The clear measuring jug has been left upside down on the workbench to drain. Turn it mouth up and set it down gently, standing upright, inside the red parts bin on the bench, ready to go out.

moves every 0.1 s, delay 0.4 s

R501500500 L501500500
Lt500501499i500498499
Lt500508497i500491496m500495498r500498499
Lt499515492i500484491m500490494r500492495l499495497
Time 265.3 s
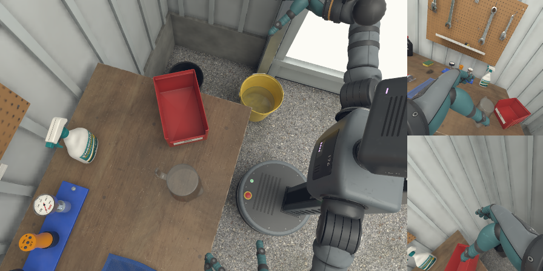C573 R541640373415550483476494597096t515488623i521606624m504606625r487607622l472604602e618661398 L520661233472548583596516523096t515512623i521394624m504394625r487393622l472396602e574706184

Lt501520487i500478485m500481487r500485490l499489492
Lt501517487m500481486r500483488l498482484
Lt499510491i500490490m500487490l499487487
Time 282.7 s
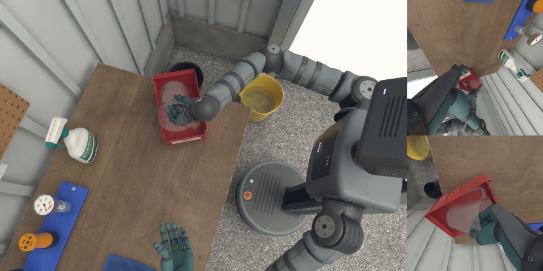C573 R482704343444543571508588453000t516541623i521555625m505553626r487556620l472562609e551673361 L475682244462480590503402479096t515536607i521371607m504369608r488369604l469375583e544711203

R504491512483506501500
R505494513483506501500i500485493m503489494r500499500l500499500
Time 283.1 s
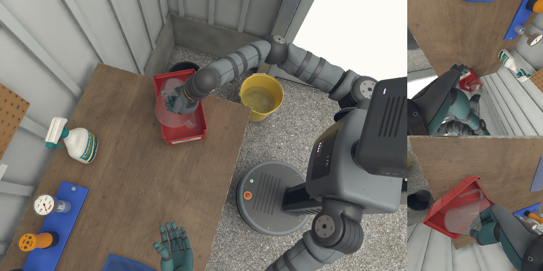C573 R483698346449559563501573431000t516542623i520556625m502553625r487555620l473561609e555672367 L475682244462480590503402479096t515536607i521371607m504369608r488369604l469375583e544711203

R505498513484506501500t501524489r501498499l500499500
R505500513483506501500
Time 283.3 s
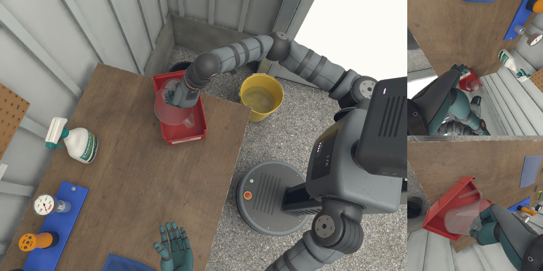C573 R484696348451565558498566425000t516542623i520555625m502553625r487555620l473561609e556672370 L475682244462480590503402479096t515536607i521371607m504369608r488369604l469375583e544711203

R505501513483506502500
R505503514483506502500
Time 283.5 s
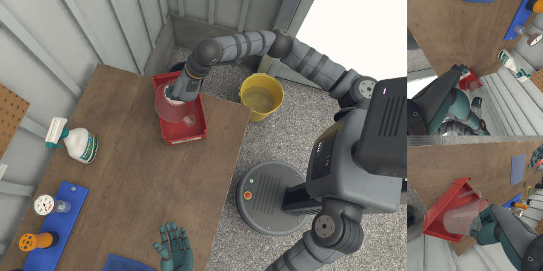C573 R485696351453574549492552415000t516541623i521555625m504553626r487555621l473560609e559674373 L475682244462480590503402479096t515536607i521371607m504369608r488369604l469375583e544711203

R505504513483506501500
R505504512483506501500
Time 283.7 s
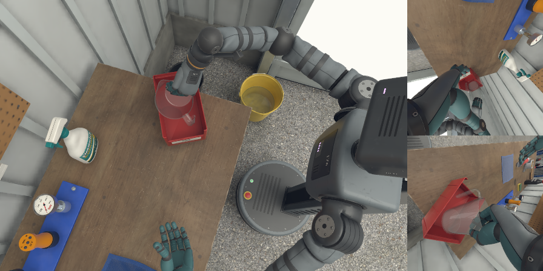C573 R486696354455579542488541410000t516541623i522555625m505553626r488555621l473560609e561675376 L475682244462480590503402479096t515536607i521371607m504369608r488369604l469375583e544711203

R505504511484506502500
R505505511486505502500
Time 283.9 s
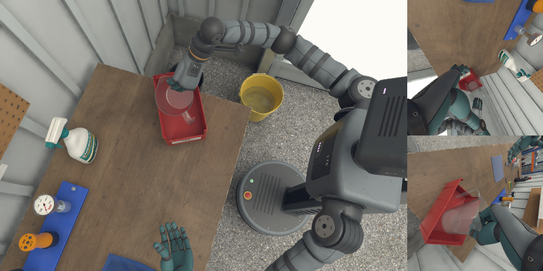C573 R486696356456583533483529406000t516541623i522555625m505553626r488555621l473559609e564678379 L475682244462480590503402479096t515536607i521371607m504369608r488369604l469375583e544711203

R504504508489504501500
R503503505491503501500
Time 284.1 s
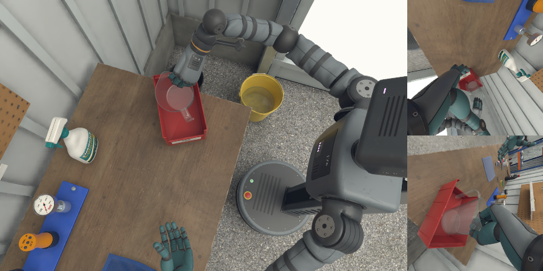C573 R487697358456586526480519404000t516541623i522555624m505553626r488555621l473559609e566680381 L475682244462480590503402479096t515536607i521371607m504369608r488369604l469375583e544711203

hold
R502500501
